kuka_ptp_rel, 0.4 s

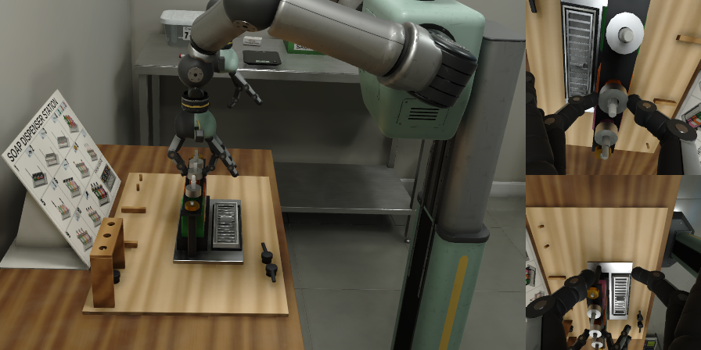R joints 125 46 -121 121 -74 18 -24, 460 -241 252, 0 0 -100, -100 -8 0, 42, tips 0 -31 145, 23 101 131, 0 29 146, -23 103 129. L joints 111 6 -119 95 -62 18 2, 510 2 171, 0 0 -100, 100 8 0, 28, tips 0 24 144, 23 -90 139, 0 -22 146, -23 -89 140. Torso joints 833. Base. Camera 453 1257 764, -7 -90 -43, -100 5 6

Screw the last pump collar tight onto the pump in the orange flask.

R: PTP_REL {A1 -0.15, A2 0.00, A3 -0.09, A4 -0.06, A5 0.11, A6 -0.16, A7 -0.06}
L: PTP_REL {A1 5.23, A2 -3.09, A3 -7.45, A4 1.35, A5 9.06, A6 3.50, A7 -43.88}
L: GRIP(13.5)
L: SET_thumb({thumb_x 0.0, thumb_y 3.9, thumb_z 0.9})
L: SET_index({index_x 0.0, index_y -0.2, index_z 0.2})
L: SET_middle({middle_x 0.0, middle_y -4.1, middle_z 1.9})
L: SET_ring({ring_x 0.0, ring_y 2.7, ring_z 1.5})
SET_torso({t1 1.2})
